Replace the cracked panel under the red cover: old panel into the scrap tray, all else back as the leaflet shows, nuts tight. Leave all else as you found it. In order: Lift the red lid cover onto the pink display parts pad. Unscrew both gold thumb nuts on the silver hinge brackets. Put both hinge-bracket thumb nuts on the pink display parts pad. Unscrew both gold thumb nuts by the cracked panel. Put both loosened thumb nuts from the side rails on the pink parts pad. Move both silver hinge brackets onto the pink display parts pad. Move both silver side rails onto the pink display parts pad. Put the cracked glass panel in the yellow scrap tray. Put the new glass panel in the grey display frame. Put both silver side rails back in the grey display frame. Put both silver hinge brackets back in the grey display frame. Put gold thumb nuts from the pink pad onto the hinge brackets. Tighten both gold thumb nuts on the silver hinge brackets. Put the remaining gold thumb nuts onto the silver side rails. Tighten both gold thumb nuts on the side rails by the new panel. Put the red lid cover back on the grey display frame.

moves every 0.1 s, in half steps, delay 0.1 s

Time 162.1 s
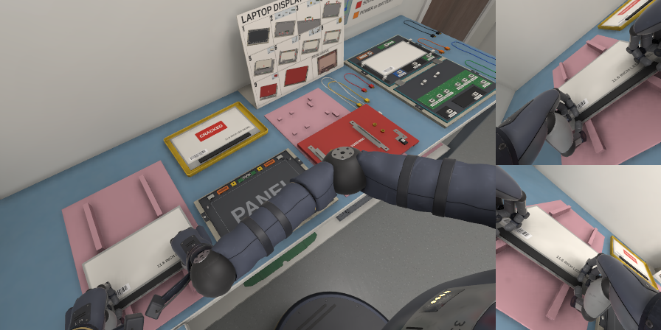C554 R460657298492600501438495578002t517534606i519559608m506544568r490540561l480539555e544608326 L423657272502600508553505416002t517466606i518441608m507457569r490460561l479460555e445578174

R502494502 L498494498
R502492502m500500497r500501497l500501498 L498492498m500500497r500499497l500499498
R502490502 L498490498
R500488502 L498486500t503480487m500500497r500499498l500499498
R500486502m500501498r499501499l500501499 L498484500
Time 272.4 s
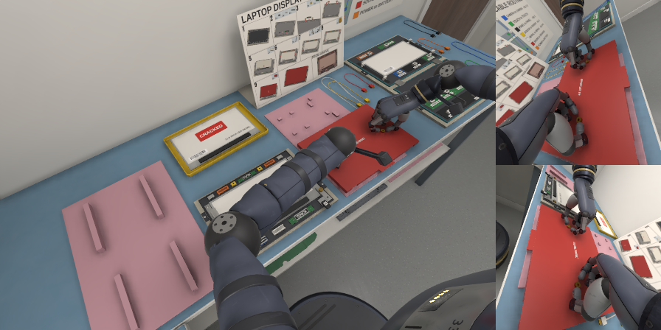C554 R599658395493600500400493493008t517531606i518564608m506544574r490540566l479539559e668589338 L561658370503600505456506410008t518469607i518436608m507457574r490460566l479461560e490606291

hold
Lt500501500
hold
Rt500503500i500496500 L498502502t500497500i501504500
Rt500504500i500495500 Lt500496500i501505500
hold
Rt500503500i500495500 L500502500i500505500
Ri500495500 Lt500498500i500505500
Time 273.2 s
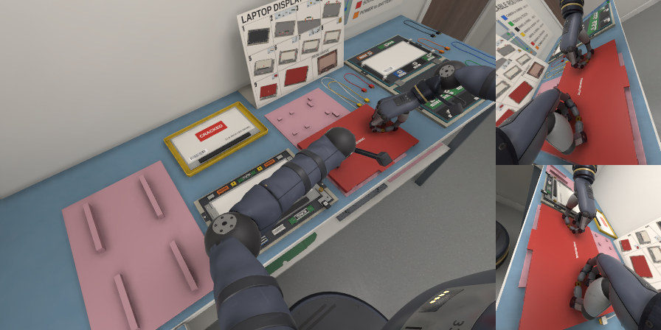C554 R599658395494600500400494493003t517534606i518560608m506544574r490540566l479539559e667590338 L561658370503600505456506410002t518466606i519440608m507456574r490460566l479461560e490606291

Ri500495500 Li500505500
Rt500499500i500499499 Lt500501500i500501499
Rt501502499i501497498m500500499r500500498l500500499 Lt501499498i501503497m500500498r500499498l500500498
Rt501505497i501495496m500500497r500500497l501500497 Lt501495497i501505496m500500497r500500497
Lm500500497l501500497
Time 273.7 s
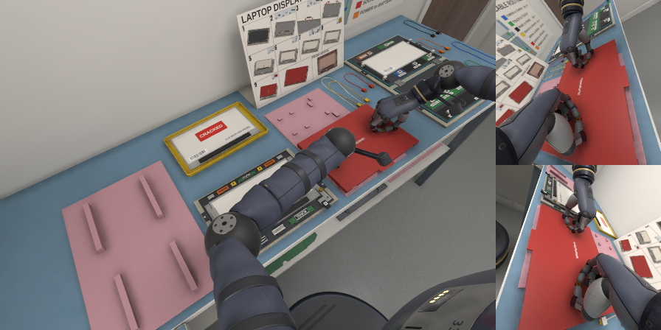C554 R599658395493600500400493493001t517534606i518557608m506544574r490540566l479539559e667590338 L561658370503600505456506410001t518466606i519443607m507456574r490460566l479461559e490606291

Rt501506497i501493497m500500497r500500497l501501497 Lt500494498i501506498m500500497r500500497l501499497
R500498500m500500497r500500497l501500497 L500498500m500500497r500500497
R500494500t501506498m500500497 L500494500m500500497r500500497l501500498
R500492500m500500497r500500497l500500498 L500492500t500493497i501507497m500500497r500500497l500500498
R498488500 L500488500502500500500
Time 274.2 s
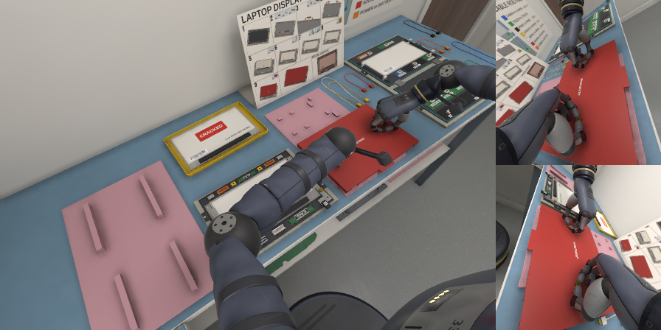C554 R599658395494600499400494493000t518535606i519556608m506544568r490540561l480539554e668590338 L561658370503600505456506410000t517465606i519444608m507456568r490460561l479460555e490606291

R498486500m500500497r500501497l500501498 L500486500t501493497m500500497r500499497l500500498
R500484500 L498484500
R500484500 L500484500m500500497l500499498
R500484498m500501498r499501498l500501499 L500484500
R500490498 L500490500m500499498r499499499
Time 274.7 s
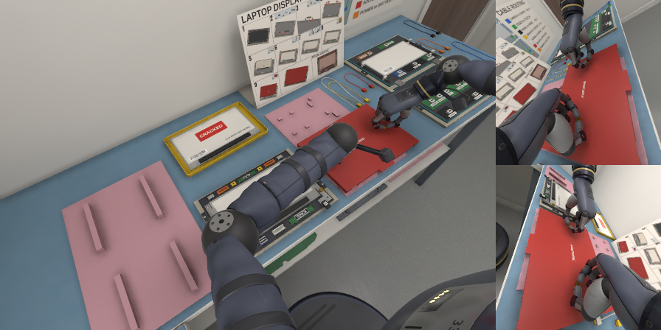C554 R599654395494600500400493493000t518535606i519556608m506544565r491541558l479540552e668588338 L561654370503600506456507410000t517465606i518444608m507456564r490459557l479460552e489605291

R500496500
Ll500499499
Rm500500499r500502499l500501499 Lr500499499
R498498498500498500500 L496498498
R484488493500488500500 L479488489500496500500
R465478488500476500500 L457478480500490500500
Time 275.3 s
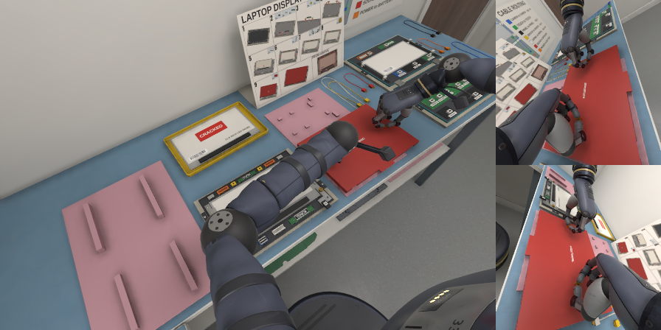C554 R598653395494600499401494492001t518535606i519556608m506545563r490543556l478542551e668587338 L560653370503600506457506410001t517465606i518444608m507455563r490458556l478458551e489604291

R443482481500464500500 L429484471500486500500
R427494475500454500500 L406494464500484500500e422498460
R419500472500448498500 L398500459498482500500e418498450
R419500472500446498500 L398500459498480500500e423500445
R421500472500446500500 L398500459500480500500e427502439
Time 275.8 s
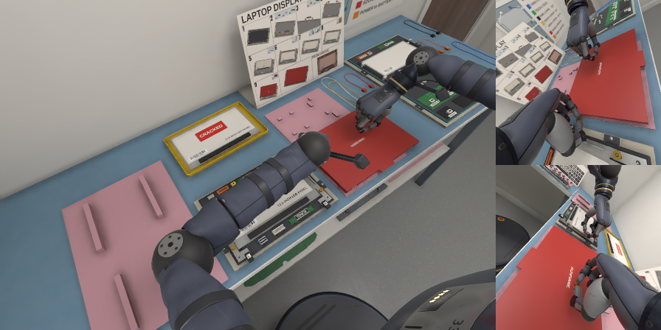C554 R581650389495600497412494453001t518535606i519556608m506545563r490543556l478542550e656601345 L538650361502600506470507405001t517465606i518444608m507455563r490458556l478458551e471604282

R421500472500446500500 L398500457500482500500e431500435
R419498472500446500500 L398500457498482500500e437498435
R419498472500446500500 L398502459498480500500e443496433
R419500472500446500500 L398500459498480500500e447494430
R419500472500446500500 L398500459500482500500e451492426
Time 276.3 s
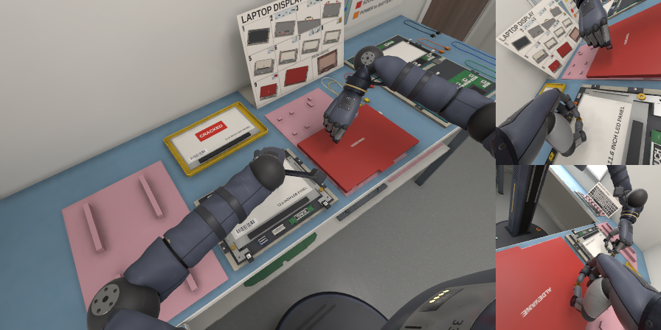C554 R559650382496600495447494416001t518535606i519556608m506545563r490543556l478542550e631609355 L510650350501600507489507401001t517465606i518444608m507455563r490458556l478458551e453604264

R419500470500446500500e397492519 L398502457500482500500e457490426
R419500470500446500500e399472519 L398500457498480500500
R421500472500446500500e397464515 L400498459498480500500
R423500472500448500500e394462507 L400500461500482500500
R425502473502450500500e396462497 L404504460500482500500
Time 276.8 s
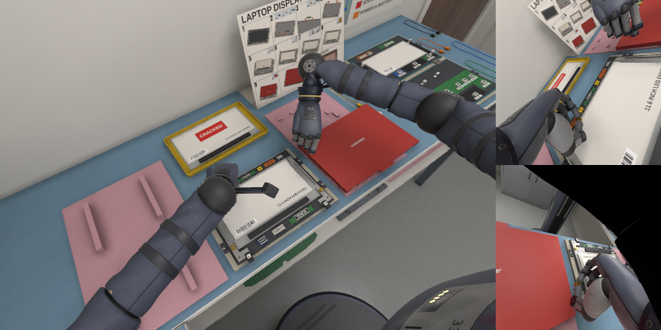C554 R539650375499600493490493401001t518535606i519556608m506545563r490543556l478542550e602605361 L484650339500600506505506400001t517465606i518444608m507455563r490458556l478458551e441601244

R433508475502456500500e401464491 L414508464500484500500
R455522484500472500500e433482485 L445522477500490500500
R482532495500486502500 L475532489498494502500
R498524500 L494524498498498502500
hold
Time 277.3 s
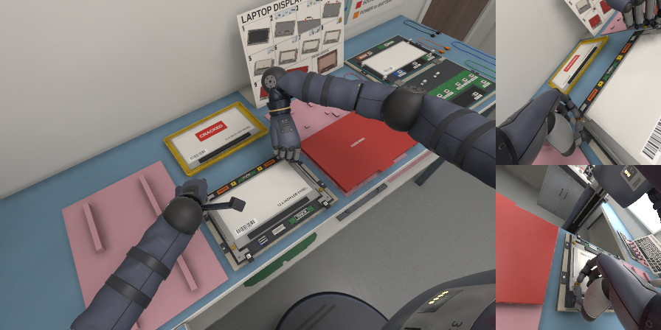C554 R524655369501600494524493403001t518535606i519556608m506545563r490543556l478542550e581599358 L466655332499600506517506402001t517465606i518444608m507455563r490458556l478458551e437600231

hold
hold
hold
hold
L502500502
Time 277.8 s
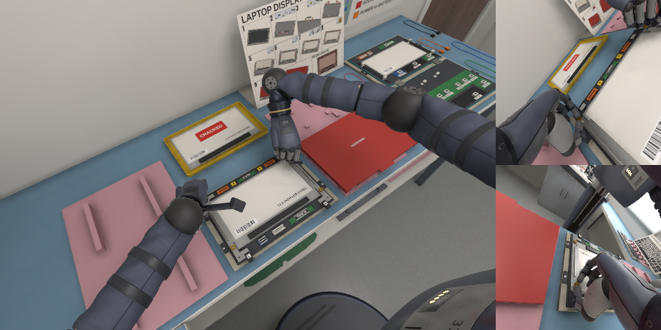C554 R524655369501600494524494403001t518535606i519556608m506545563r490543556l478542550e581600358 L466655332499600506517506402001t517465606i518444608m507455563r490458556l478458551e438600231

hold
R500500500
hold
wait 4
R500502500 L502502500
L502504500
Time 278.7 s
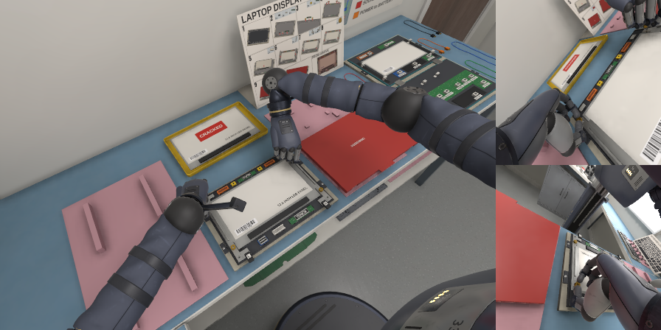C554 R524656370501600494524494403001t518535606i519556608m506545563r490543556l478542550e581600358 L466656332499600506517506402001t517465606i518444608m507455563r490458556l478458551e438601231

R500504500500500498500 L500504500
R500504500 L500504500
R500504500t500507496i501494497 L500506500
R500504500 L500506500
R500506498 L500504500
